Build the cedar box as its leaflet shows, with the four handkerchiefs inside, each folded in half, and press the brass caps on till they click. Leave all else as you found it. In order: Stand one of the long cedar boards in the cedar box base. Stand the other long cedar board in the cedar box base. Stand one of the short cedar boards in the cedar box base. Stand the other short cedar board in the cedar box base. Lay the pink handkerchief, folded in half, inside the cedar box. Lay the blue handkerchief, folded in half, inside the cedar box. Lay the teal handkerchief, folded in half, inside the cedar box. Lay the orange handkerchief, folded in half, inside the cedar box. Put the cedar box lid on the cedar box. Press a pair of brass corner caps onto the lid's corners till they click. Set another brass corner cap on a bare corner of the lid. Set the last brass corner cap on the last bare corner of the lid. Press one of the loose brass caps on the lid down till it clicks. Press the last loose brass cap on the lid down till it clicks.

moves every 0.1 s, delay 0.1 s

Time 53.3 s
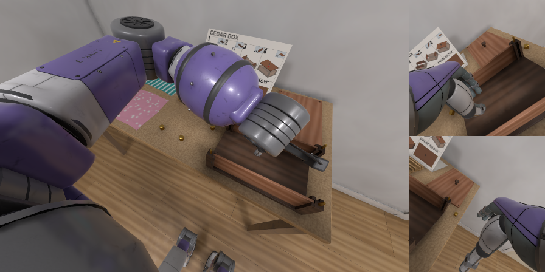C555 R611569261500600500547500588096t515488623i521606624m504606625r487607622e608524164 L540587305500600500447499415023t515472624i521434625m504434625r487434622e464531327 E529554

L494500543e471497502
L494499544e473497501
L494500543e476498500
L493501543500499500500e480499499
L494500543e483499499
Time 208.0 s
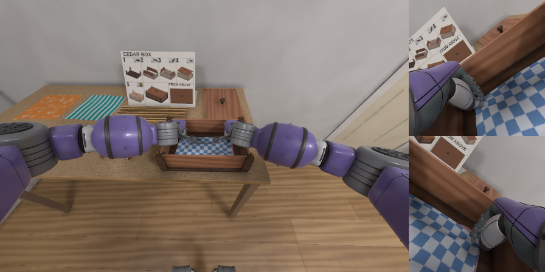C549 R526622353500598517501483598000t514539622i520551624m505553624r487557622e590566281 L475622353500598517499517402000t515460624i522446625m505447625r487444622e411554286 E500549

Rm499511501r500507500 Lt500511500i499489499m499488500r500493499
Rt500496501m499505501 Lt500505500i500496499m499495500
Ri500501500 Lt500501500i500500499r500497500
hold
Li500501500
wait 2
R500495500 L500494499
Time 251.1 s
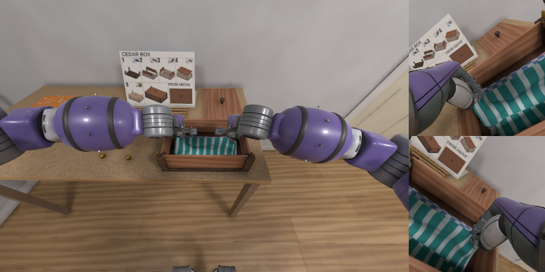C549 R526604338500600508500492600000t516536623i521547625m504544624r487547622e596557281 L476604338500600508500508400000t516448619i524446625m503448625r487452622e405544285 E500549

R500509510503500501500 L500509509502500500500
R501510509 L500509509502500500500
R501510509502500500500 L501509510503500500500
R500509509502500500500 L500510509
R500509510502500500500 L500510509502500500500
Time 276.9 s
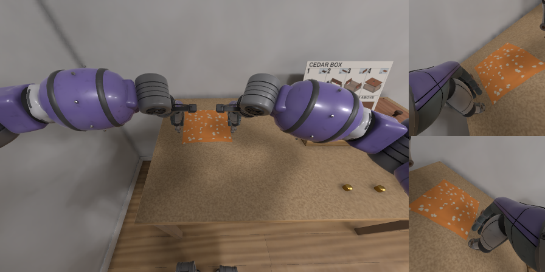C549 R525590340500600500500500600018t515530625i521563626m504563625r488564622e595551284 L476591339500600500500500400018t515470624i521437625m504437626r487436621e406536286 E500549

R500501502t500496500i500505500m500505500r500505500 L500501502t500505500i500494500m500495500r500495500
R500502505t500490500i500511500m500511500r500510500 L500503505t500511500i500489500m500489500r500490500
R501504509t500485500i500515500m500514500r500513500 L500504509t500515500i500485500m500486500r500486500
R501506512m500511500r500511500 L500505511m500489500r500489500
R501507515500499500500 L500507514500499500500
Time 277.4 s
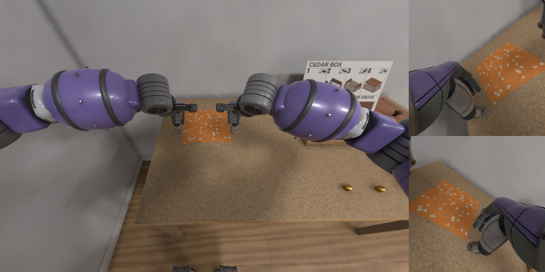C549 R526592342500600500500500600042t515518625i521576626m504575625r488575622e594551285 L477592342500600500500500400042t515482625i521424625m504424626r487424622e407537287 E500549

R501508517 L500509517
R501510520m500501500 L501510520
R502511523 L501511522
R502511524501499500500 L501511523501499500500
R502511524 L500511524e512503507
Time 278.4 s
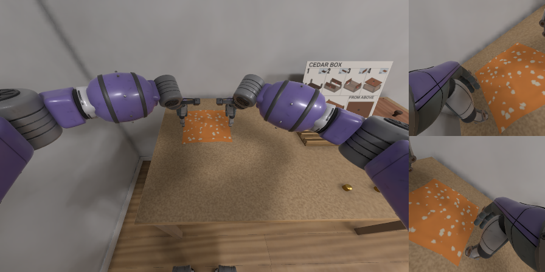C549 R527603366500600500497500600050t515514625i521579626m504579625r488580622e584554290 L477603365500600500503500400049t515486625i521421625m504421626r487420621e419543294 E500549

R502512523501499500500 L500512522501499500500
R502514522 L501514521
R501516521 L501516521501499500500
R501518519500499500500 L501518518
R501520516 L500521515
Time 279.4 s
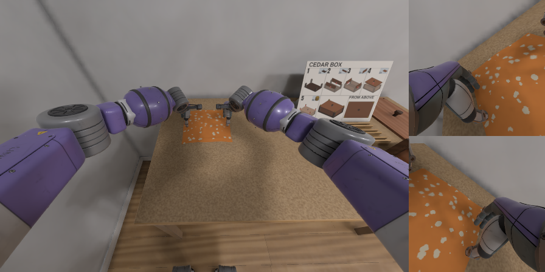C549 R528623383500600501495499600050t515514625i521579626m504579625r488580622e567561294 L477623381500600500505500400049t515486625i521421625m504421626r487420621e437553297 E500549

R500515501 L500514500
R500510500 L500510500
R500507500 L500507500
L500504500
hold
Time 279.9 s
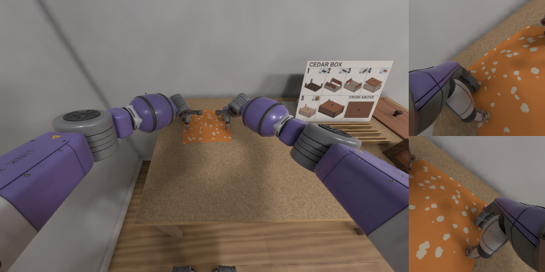C549 R528628384500600501495499600050t515514625i521579626m504579625r488580622e564562294 L477628382500600501505501400049t515486624i521421625m504421625r487420621e439556297 E500549

hold
Rt500503500i500497500m500497500r500497500 Lt500495500i500503500m500503500r500503500
Rt500505500i500495500m500495500r500495500 Lt500493500i500505500m500505500r500505500
Ri500494500m500495500r500495500 Lr500505500
Rt500505500i500494500m500495500r500495500 Li500505500m500505500r500505500
Rt501506500i500494500m500495500r500494500 Li500505500m500505500r500505500
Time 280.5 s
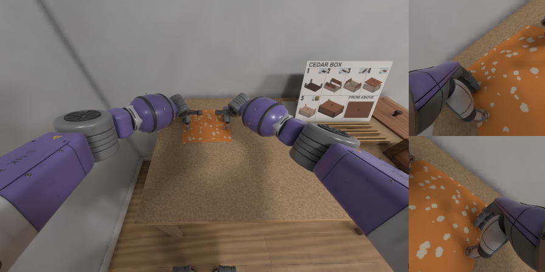C549 R528628384500600501495499600043t514515625i521573626m504573625r488574622e564562295 L477628382500600501505501400043t514484625i521426625m504425625r487426622e439556297 E500549

R501503501i500494500m500495500r500494500 Lt501494500i500505500m500505500r500505500
Rt501502500i500494500m500495500r500494500 Lt501494500i500505500m500506500r500505500
Ri500494499m500495500r500494500 Li500505500m500506500r500505500
Ri500494499m500495500r500494500 Lt500493499i500505500m500506499r500505500
Ri500495500m500495500r500494500 Lt500492499i500505500m500506499r500505500
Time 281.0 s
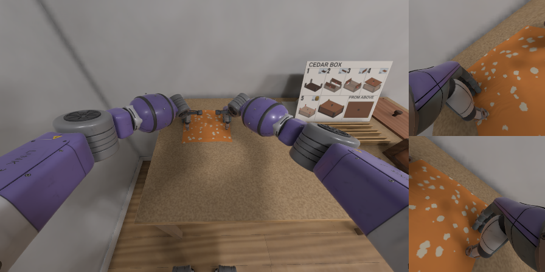C549 R528628384500600501495499600035t515515625i521564625m504566625r488565622e564562295 L477628382500600501505501400034t515482625i521434625m504431626r487433622e439556297 E500549

Rm500495500r500494500 Li500505500m500505500r500505500
Ri500496500m500495500r500494500 Lt501492499i500505500m500504500r500505500
Ri500495500m500495500r500494500 Lt501493500i500506500m500505500r500505500
Ri500495500m500495500r500494500 Lt500495500i500506500m500505500r500505500
Ri500495500m500495500r500494499 Lt500496500i500507499m500505500r500505500
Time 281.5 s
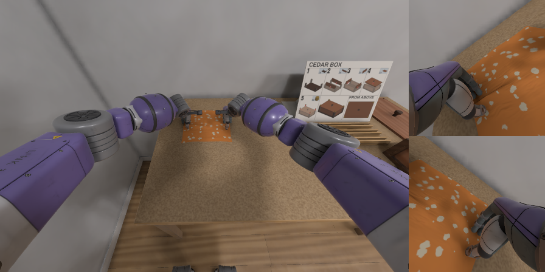C549 R528628384500600501495499600027t515514625i521556626m504557625r488555622e564562294 L477628382500600501505501400017t515472624i522440626m504440625r487442622e439556297 E500549

Ri500495500m500495500r500494499 Lt500495500i499503499m500505500r500505500
Ri500495500m500495500r500495500 Lt500495500m500505500r500505500
Ri500494499m500495500r500496500 Lt500495500m500505500r500505500
Rm500494500 Lt500494500m500505500r500505500
Rt500510499i500498499m500499499 Lt500494500m500505500r500505500
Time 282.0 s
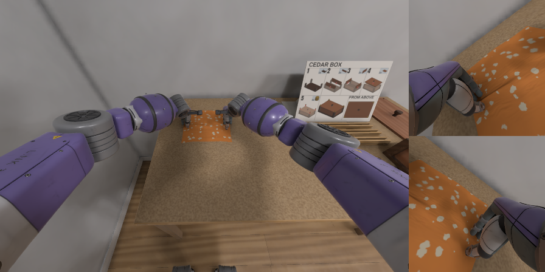C549 R528628384500600501495499600020t515515625i521549625m504551626r488548622e564562295 L477628382500600501505501400008t515468625i521442626m504447626r487449622e439556297 E500549

Rt501522496i499493497m500496497 Lt500493500m500506500
Rt502532492i498487494m501493496 Lt500491499
Rt503535488i498484492m501492496 Lt500490499
Rt503524491m501493497 Lt500489499
Rt503521492m500494498 Lt501488499
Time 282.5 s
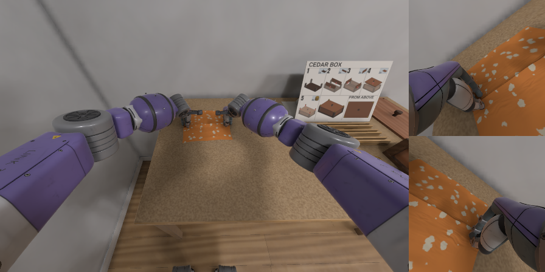C549 R528628384500600501495499600000t514537621i521543623m505544622r488547621e564563294 L477628381500600500505500400002t514464626i521442625m504453626r487453622e439555297 E500549

Rt504521492m500494498 Lt501487496i500504499m500502499
Rt504522491 Lt502475491i500512496m501506496
Ri498485492 Lt503465484i499518493m501509494
Lt503464483i499517493m501510494
hold
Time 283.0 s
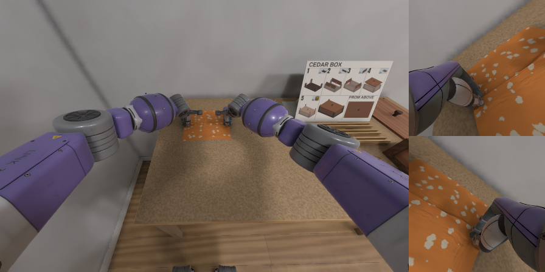C549 R528628384500600501495499600000t513540621i521545624m503543623r488547621e564563294 L477628382500600501505501400000t516458626i521446625m503453625r487453622e439556297 E500549

Rt505521491
hold
hold
hold
hold
hold
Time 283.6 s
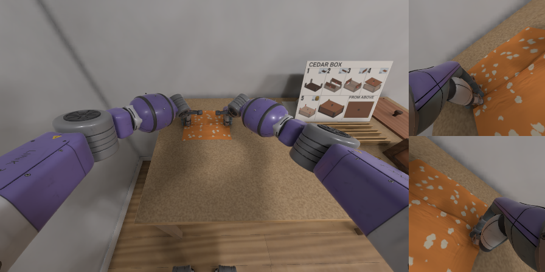C549 R528628384500600501495499600000t513540622i521545624m503543623r488547621e564563294 L477628382500600501505501400000t516457625i523445625m505452626r487453622e439556297 E500549

R500502501
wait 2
R500500501 L499502500
R500499501 L499500500
R499497501 L499498500
R499494500 L499496500
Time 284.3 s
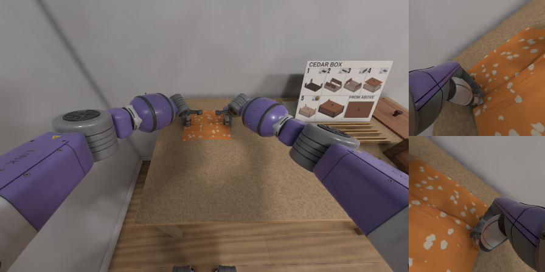C549 R528627384500600501495499600000t513540621i521545624m503543623r488547621e564562294 L477627381500600500505500400000t516457625i523445626m505452626r487453622e439555297 E500549

R500493500 L500494500
R501494500 L500493501
R500494500 L500493501
R499494500 L500494500
R500495500 L500495499
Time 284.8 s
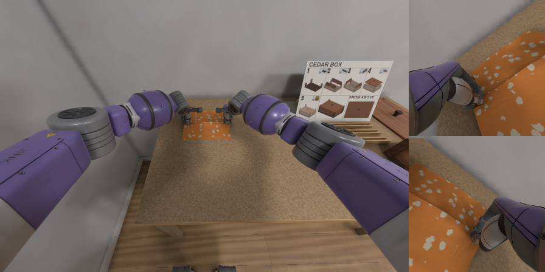C549 R528624384500600501495499600000t513540621i521546624m503543623r488547621e566561294 L477624381500600501505501400000t516457625i523445626m505452626r487453622e437554297 E500549

R500496500e502495501 L500497500
hold
L500500500
hold
hold
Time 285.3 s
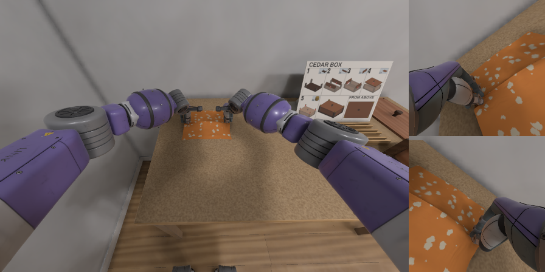C549 R528623384500600501495499600000t513541621i521546624m503543623r488547621e566560295 L477623382500600501505501400000t516457625i523445626m505452626r487453622e437553297 E500549

hold
hold
hold
R500500499
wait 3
R501498500 L500498500
R500495500 L500495500
R500490500 L500491500
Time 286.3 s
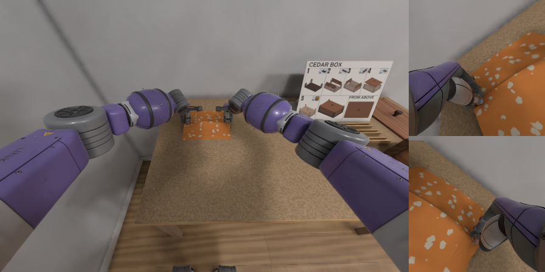C549 R528622383500600501495499600000t513541621i521546624m503543623r488547621e567560295 L477622382500600501505501400000t516457625i523445626m505452626r487453622e437553297 E500549

R500488500 L500488499
R500485500 L500485500
R500483499 L500482500
R500480497 L500480497
R500478494 L500478494e488486500
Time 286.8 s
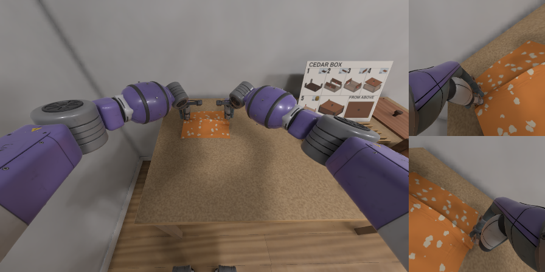C549 R528614383500600501495499600000t513541621i521546624m503543623r488547621e571557295 L477614381500600501505501400000t516457625i523445626m505452626r487453622e433549297 E500549

R500478491 L500478491e486485500
R500479488i499487493m501499497r500504500 L500479488
R500481485 L500482486
R500481484e516490496 L500481485
R501483483t504516493i500487493m501498498 L500483483
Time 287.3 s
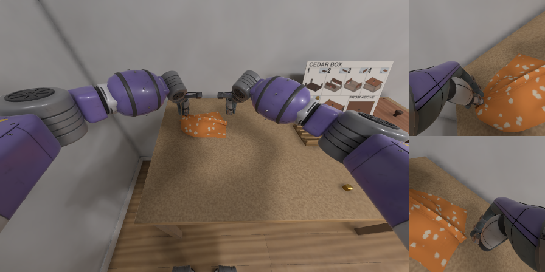C549 R528603376500600501495499600000t513542621i520548625m504546623r488551621e579553293 L477603374500600501505501400000t516457625i523445626m505452626r487453622e425542296 E500549

R501483484t503507497i501492497m501500500 L500483483500501500500
R500484483t502498500i502497499m500502501 L501483483
R500483483499501500500t501491502i502501501m499504502 L501482484
R500483483 L500483484499500500500
R500483483m500502501 L500483483
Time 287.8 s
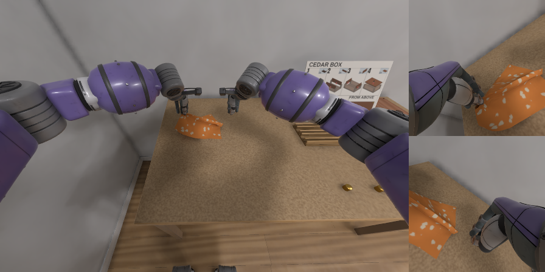C549 R529594367500600501496499600000t514535623i522550625m503550625r488551621e586550291 L478594365500600501504501400000t516457625i523445626m505452626r487453622e419538294 E500549

R501483484t501509497i499494497m501497499 L500484483
R500482483t503521492i498487494m501494497 L501483483
R500482483t500500502i500503501m500501501 L501482484499501500500e491488496
R500483483 L500483483e493488497
R501483483t500498502i501503501m500503501 L500483483e492490496
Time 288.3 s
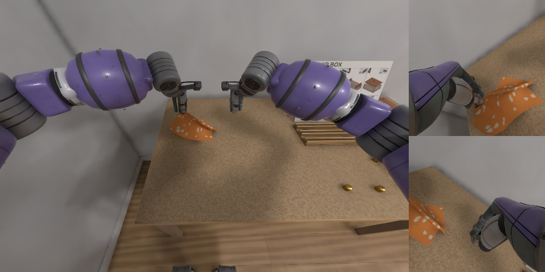C549 R529585358500600501496499600000t514537624i521550625m504549625r488551621e591547288 L478585356500600500503500400000t516457625i523445626m505452626r487453622e414533292 E500549

R500483483499501500500t500503500 L501483483e493491496
R500483483t500504500 L500482484
R500483483t500503500 L500483484
R500483483t500503500i499499500 L500483483
R501483483t501505498i499495498m500498499 L500483483500501500500
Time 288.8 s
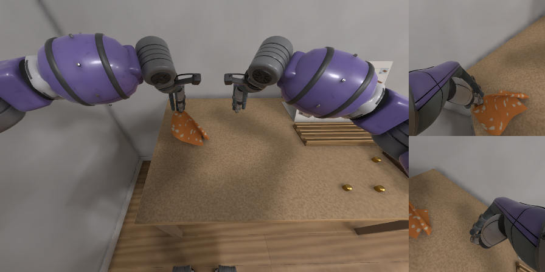C549 R529575348500600501497499600000t514540624i521552626m504550625r488551621e594543287 L478575347500600500503500400000t516457625i523445626m505452626r487453622e410529290 E500549

R500484484t502516494i498489496m500495498 L500484485
R500487487t503519492i499488494m501494497 L501487487
R500489490t502509497i499493497m500498499e504492499 L500489490
R500491491t501500500i500498499m500501500 L500491491
R500493493i499499500 L500494493
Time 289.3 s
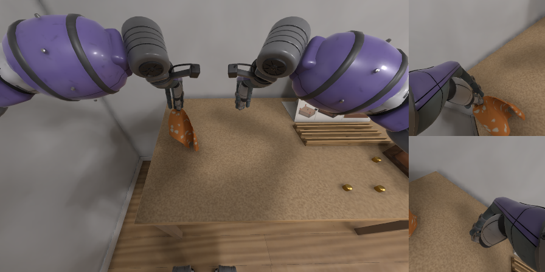C549 R529569342500600500497500600000t514542623i521551625m504549625r488551621e597539286 L478569341500600500502500400000t516457625i523445626m505452626r487453622e408526288 E500549

hold
Rm500499500 L500499500
Ri500497499
R500500500 L500500500
hold
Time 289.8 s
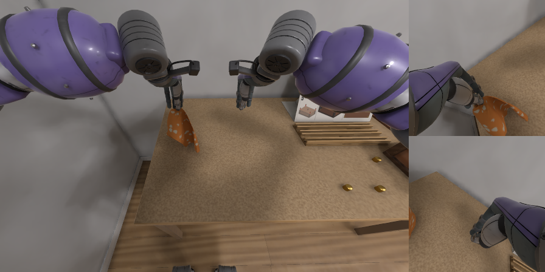C549 R529568341500600500497500600000t514541624i522551626m504549625r488551621e597539286 L478568340500600500502500400000t516457625i523445626m505452626r487453622e408526288 E500549

hold
hold
hold
hold
hold
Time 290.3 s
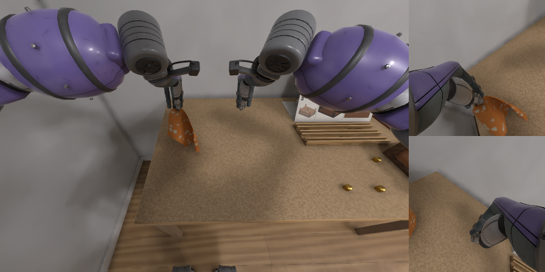C549 R529568341500600500497500600000t514541624i522551626m504549625r488551621e597539286 L478568340500600500502500400000t516457625i523445626m505452626r487453622e408526288 E500549

hold
hold
hold
hold
hold
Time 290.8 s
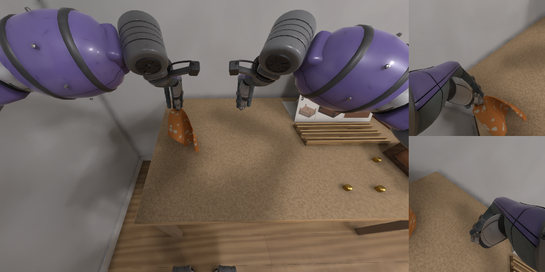C549 R529568341500600500497500600000t514541624i522551626m504549625r488551621e597539286 L478568340500600500502500400000t516457625i523445626m505452626r487453622e408526288 E500549

hold
hold
R499501499501501501500t501498500i500502500m500504501r499504501
R498502497502503502500t501486502i501514502m500517502r499512502
R497504496502505504500t500474501i500528501m500526501r500523501
R497505495503506505500t500473500i499530500m500527499r501525500
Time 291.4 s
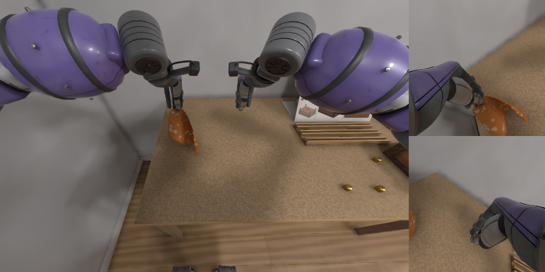C549 R529568340498600502500498600011t515533625i522559627m504560627r487559623e597540285 L478568340500600500502500400000t516457625i523445626m505452626r487453622e408526288 E500549

R496507493504508506500i499517498m500516499r501517499
R495508492505509507500i499507498m500509499r500510499
R493510490505511508500r500505499
R492512489506512509500
R492513489506513509500
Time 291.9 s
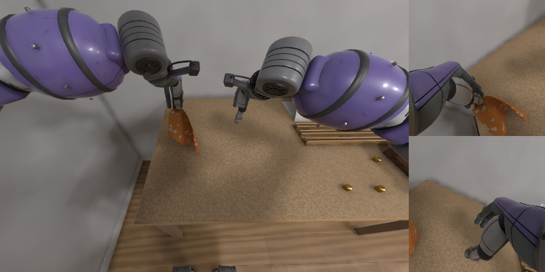C549 R525572337486598511518491598057t515510624i521583625m504583625r488583622e598546283 L478568340500600500502500400000t516457625i523445626m505452626r487453622e408526288 E500549

R492513489506513509500
R492512488506513510500
R492512488507513510500
R491512488507513510500e492516500
R491512489506512509500
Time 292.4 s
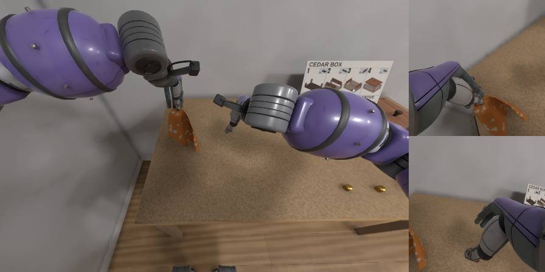C549 R521579331474592528543485589058t515510624i521583625m504583625r488583622e595555282 L478568340500600500502500400000t516457625i523445626m505452626r487453622e408526288 E500549

R492512489506513509500
R491513489506513509500
R491513488506513510500
R491513488507513510500
R491512489507513509500
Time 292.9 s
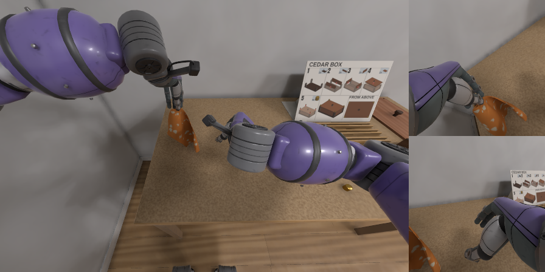C549 R516585325466583545565485575058t515510624i521583625m504583625r488583622e588567282 L478568340500600500502500400000t516457625i523445626m505452626r487453622e408526288 E500549

R489512489506511509500e476540485
R489511490506510509500e468564461
R494510491505510507500e468562453
R497511492505511507500e473542463
R494511492506512508500e477528473
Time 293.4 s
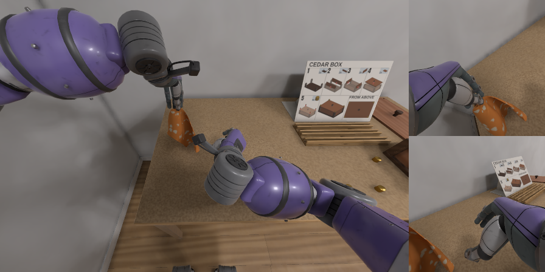C549 R512590321465572560581490558058t515510624i521583625m504583625r488583622e574592266 L478568340500600500502500400000t516457625i523445626m505452626r487453622e408526288 E500549

R492511493507513509500e476523475
R492510494507513509500e475520474
R490512496506512509500e475519473
R486517499504508506500e474516473
R482522504502504503500e478511481
